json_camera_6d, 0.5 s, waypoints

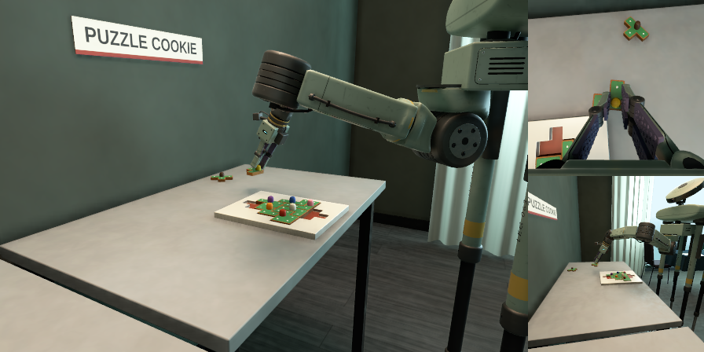R -20 -46 1169, -40 77 50, 59 -20 78, 17. Base. Camera 336, 0 -97 -24
{"arm": {"position": [-0.020, -0.046, 1.169], "rotation": [-0.699, -0.604, 0.381, 0.595, -0.196, 0.779], "gripper": 0.017}, "base": [0.000, 0.000, 0.000]}

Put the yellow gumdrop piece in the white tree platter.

{"arm": {"position": [-0.020, 0.000, 1.035], "rotation": [-0.764, -0.576, 0.292, 0.483, -0.209, 0.850], "gripper": 0.013}, "base": [0.000, 0.000, 0.000]}
